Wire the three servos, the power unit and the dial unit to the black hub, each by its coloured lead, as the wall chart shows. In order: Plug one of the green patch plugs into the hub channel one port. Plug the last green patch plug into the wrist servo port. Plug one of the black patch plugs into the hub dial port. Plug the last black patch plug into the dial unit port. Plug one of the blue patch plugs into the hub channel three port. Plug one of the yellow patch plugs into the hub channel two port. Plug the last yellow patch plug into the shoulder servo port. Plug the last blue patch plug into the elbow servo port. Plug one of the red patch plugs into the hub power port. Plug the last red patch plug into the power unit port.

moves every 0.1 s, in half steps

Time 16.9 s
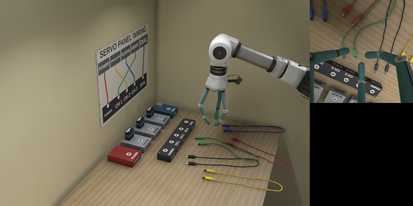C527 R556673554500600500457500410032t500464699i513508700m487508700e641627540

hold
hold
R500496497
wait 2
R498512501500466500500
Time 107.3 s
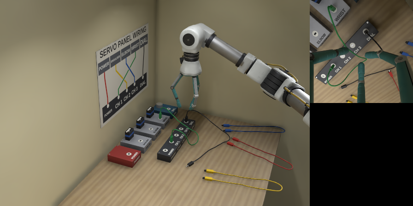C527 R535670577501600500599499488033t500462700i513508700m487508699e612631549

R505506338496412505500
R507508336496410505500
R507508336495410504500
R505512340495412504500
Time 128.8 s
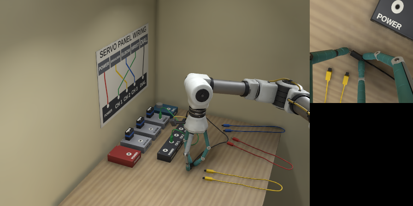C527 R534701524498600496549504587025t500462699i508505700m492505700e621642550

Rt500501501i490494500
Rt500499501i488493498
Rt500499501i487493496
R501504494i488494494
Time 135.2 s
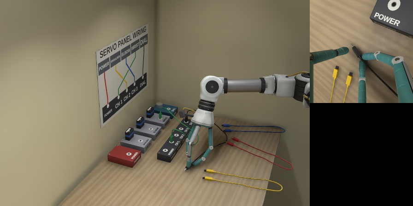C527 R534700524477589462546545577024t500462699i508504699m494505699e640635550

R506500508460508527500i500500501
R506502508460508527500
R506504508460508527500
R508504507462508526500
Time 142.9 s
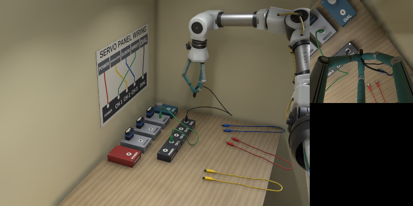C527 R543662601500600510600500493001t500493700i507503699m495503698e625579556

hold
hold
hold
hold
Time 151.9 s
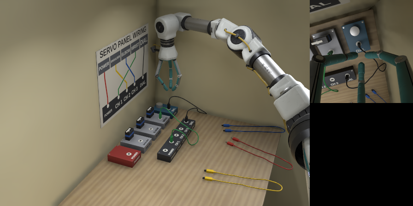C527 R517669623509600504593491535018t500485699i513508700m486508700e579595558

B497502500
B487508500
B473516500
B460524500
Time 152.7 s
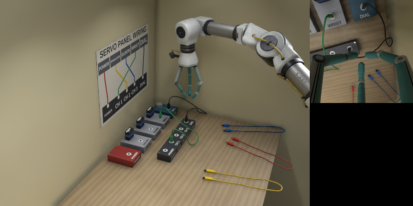C527 R538668600509600504593490535018t500485699i513508700m486508700e599594538

B479511499
hold
R501504504500500500500
R502502503
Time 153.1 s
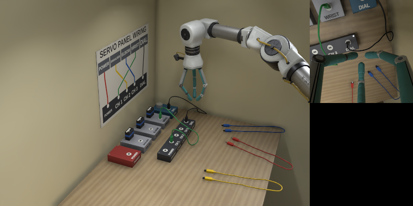C527 R542669599510599503593490535018t500485699i513508700m486508700e602596535

R503494498
hold
hold
hold
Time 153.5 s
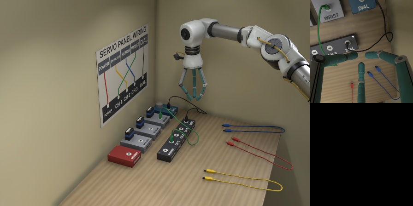C527 R541669599509599504593490535018t500485699i513508700m486508700e603595534

hold
hold
hold
R548510485500512503500
R592524470500522507500e624482534
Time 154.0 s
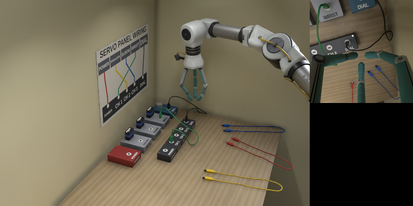C527 R544670598509600503594490532018t500485699i513508700m486508700e604594535

R627534460498528511500e674484539
R630538454498530511500e678506533
R619540456497528510500e658522523
R611538459496528508500e636518510
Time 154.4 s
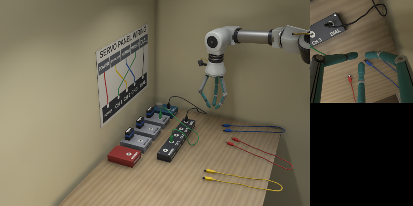C527 R564676592503600502599496516018t500485699i513508700m486508700e634592540

R608538461496526508500e619508497
R602550463498524507500e605504491
R591568466498522507500e587510491
R566584474e554526500
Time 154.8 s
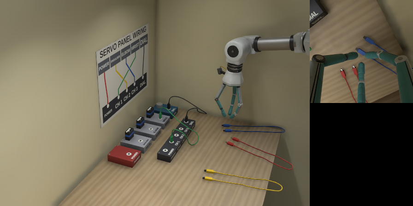C527 R580685587499600501600501503018t500485699i513508700m486508700e654592538

R537586486
R514562492
hold
hold
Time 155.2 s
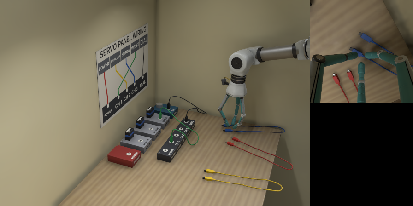C527 R582695586498600500600502501018t500485699i513508700m486508700e657595539

hold
hold
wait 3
R499496498
hold
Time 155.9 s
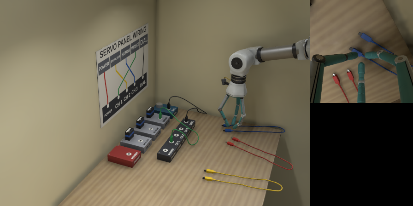C527 R582695586498600500600502501018t500485699i513508700m486508700e657595539

hold
hold
Rt500496500
Rt500493500
Rt500493500
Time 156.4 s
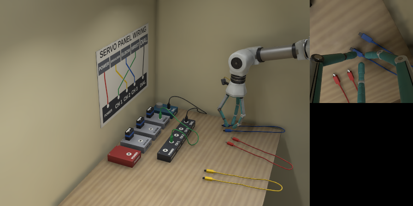C527 R582695586498600500600502501021t500481699i513508700m486508700e657595539

Rt500492500
Rt500491500
Rt500491500
Rt500492500
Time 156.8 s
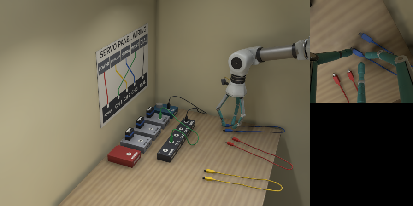C527 R582695586498600500600502501029t500469699i513508700m486508700e657595539

hold
hold
hold
R505508496500502500500
R506518495500504500500
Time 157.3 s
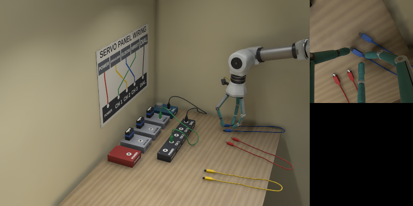C527 R582695586498600500600502501032t500464699i513508700m486508700e657596539

R509526496
R506524495
R505518496
R503514498
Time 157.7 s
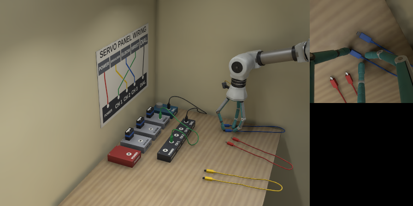C527 R583699585499600500600501499032t500464699i513508700m486508700e657597539

hold
hold
hold
Rt500502500
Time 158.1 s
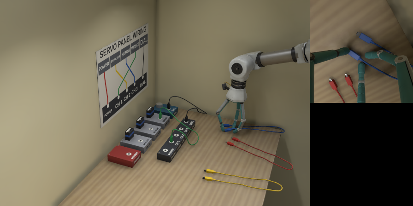C527 R583701585498600500600502499032t500464699i513508700m486508700e657597540

hold
Rt500503501
hold
Rt500502500i492495500m508495500
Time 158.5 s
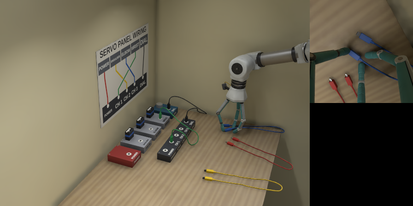C527 R583701585498600500600502499032t500465700i513508700m486508700e657597540

hold
Rt500501498
Rt500499498
Rt500498499
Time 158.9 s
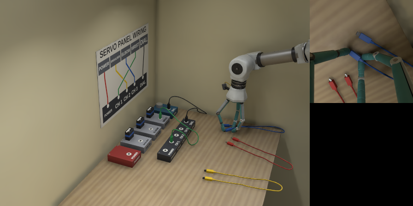C527 R583701585498600500600502499020t500465698i506503700m494503700e657598540

Rt500498500m502499499
Rt500499501
Rt500500501i498499499
Rt500501501m501500500
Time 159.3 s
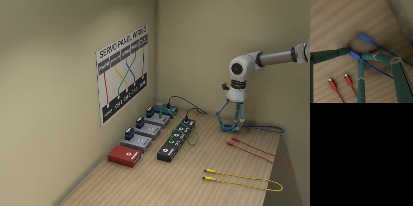C527 R583701585499600500600501499020t500463699i506503700m494503699e657598540

Rt500502501
Rt500503501i499500500m500501500
Ri500501500
hold
Rt500502499m501499500
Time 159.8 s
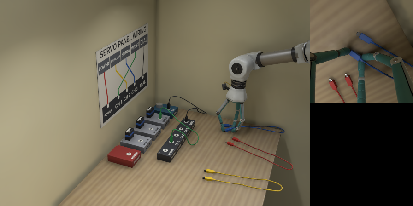C527 R583701585498600500600502499020t500465700i506504700m494504700e657598540

Rt500501498i500499500
R501498494500504500500t500500498
R498496487501518502500t500499498
R496494478501534502500t500498500
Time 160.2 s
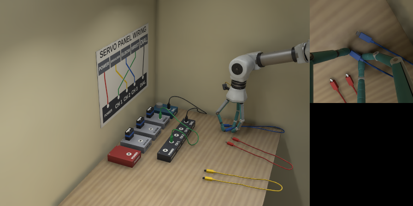C527 R583701585498600500600502495020t500465698i506503700m494503700e657597540

R493492470501544502500t500499501i498499499m501499499
R495492469501548504500i498500500
R496490474503542515500i499500500m500501500
R502488479507532527500m500501500
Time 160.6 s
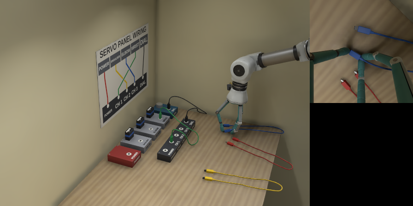C527 R581700581494600502595506470020t500464699i506503700m494503699e658593538

R505486484512518536500
R509488489513508542500
R511492492516504545500
R512496493516502545500
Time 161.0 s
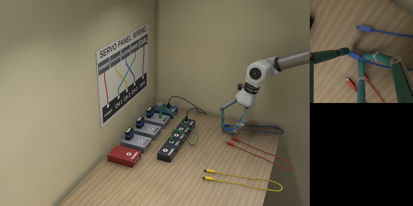C527 R581698580475596509590526466021t500464699i506503700m494504699e670589532

R512498493517500547500
R512500493517500544500
R512502493517500547500
R512502493517500544500
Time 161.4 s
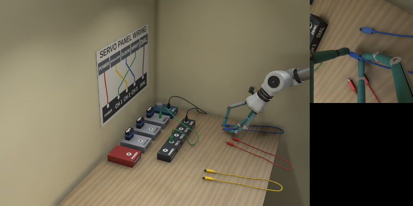C527 R581698580449584519579554470021t500464699i506503700m494504699e685593526

R511504495517500547500
R511504495519500546500
R508506494517500547500
R508508494516500543500e591662451
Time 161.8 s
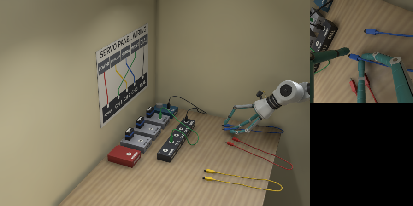C527 R581697579436573524569568475021t500464699i506503700m494504699e698605521

R496494501501500502500m501499500
hold
hold
hold
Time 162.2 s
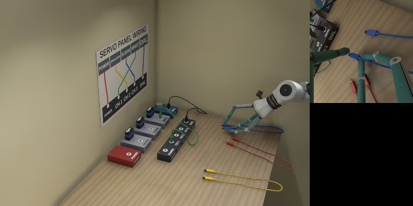C527 R581697580436572525568569475020t500464699i506503700m494503700e698605521

hold
R500496497t500506502
Rt500505502
Rt500506501
Rt500509500
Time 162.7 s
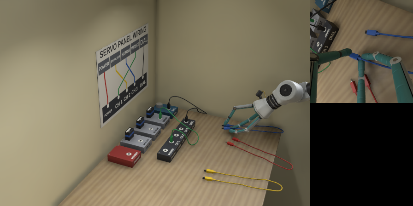C527 R581697580436572525568569475017t500470701i506503700m494503700e698605521

Rt500509500
Rt500509500
Rt500510499
hold
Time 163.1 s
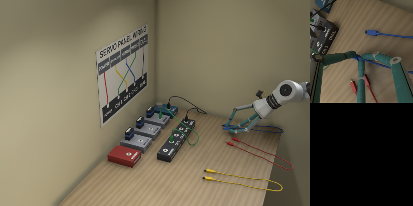C527 R581697580436572525568569475008t500482701i506503700m494503700e698605521

Rt500506499
Rt500506498
Rt500508497m501497499
Rt500508497i499499499m501496499
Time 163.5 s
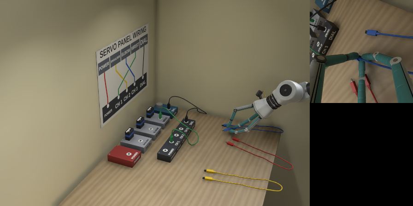C527 R581697580436572525568569475006t500487699i506504700m494505700e698605521

Ri499498499m502494498
Rt500504499m504492497
Rt500502500i499498499m506490496
Rt500505501i495496497m509488495
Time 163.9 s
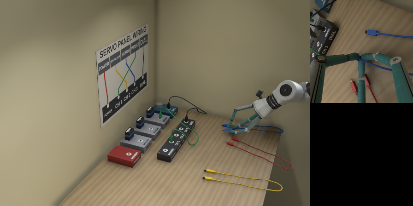C527 R581697580436572525568569475005t500488699i506503699m493504700e698605521

Rt500504501i493496496m509488495
Rt500505501i492497496m509489495
Rt500509499i490498496m510490495
Rt500513496i490499497m511492495
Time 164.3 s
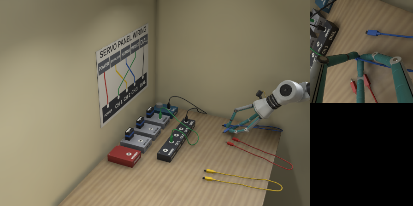C527 R581697580436572525568569475003t500486703i503501697m493501699e698605521

Rt500514496m512494495
hold
Rt500509496i500499500
Rt500511496i500496500m510492496
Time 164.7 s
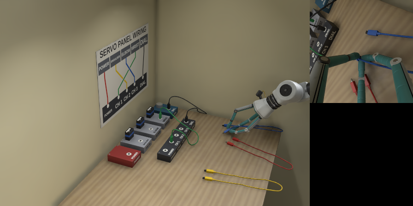C527 R581697580436572525568569475003t500489702i503504698m494505699e698605521

Rt500514495i500494499
Ri497492498m509491496
Ri495491497
Ri492490495
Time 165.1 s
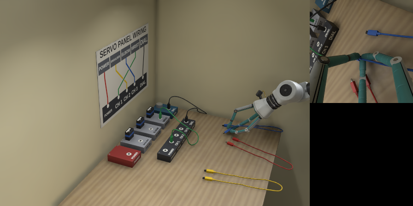C527 R581697580436572525568569475003t500490701i506503699m496506699e698605521

hold
R498496494500498500500
R486490481500496500500
R470484462498492501500
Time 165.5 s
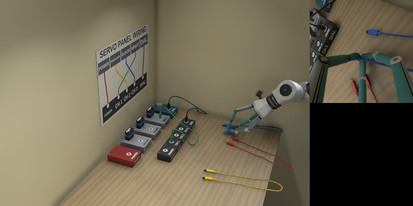C527 R580697579435572524568569475003t500490701i506502699m496506699e698605521

R458478449500490503500
R452478441500488503500
R449482441501484504500
R447488437500478507500
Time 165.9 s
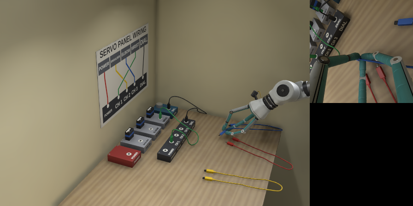C527 R573694571433572520569570479003t500490701i506502699m496506699e696602522

R446496436501470512500
R446504433502462516500
R443508432501458519500
R444512434503458520500
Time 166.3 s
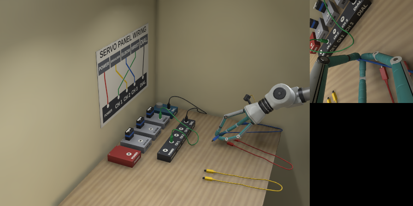C527 R564694560426567507566575493003t500490701i506502699m496506699e697615525

R453518445500466517500
R466524460502474513500
R482520476
hold
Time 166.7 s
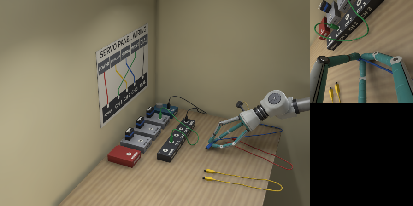C527 R557697552420560495560580504003t500490701i506502698m496506699e696628527

hold
hold
hold
hold
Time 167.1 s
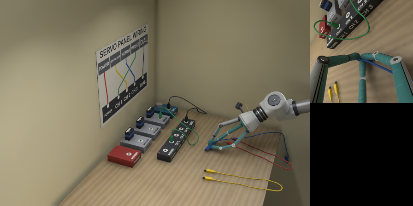C527 R557698551420560494560580504003t500490701i506502698m496506699e696628527

hold
Rt500510496i495500499
Rt500514495i493499498m509491496
Ri490498497
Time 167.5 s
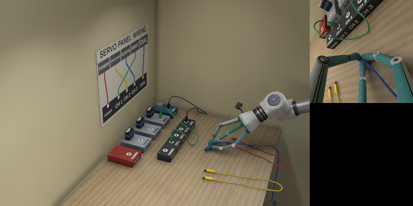C527 R557698551420560495560580504003t500490700i505504699m497506699e696628527

Ri489495496m509491496
Rt500514495i490492496
Ri490490495
hold
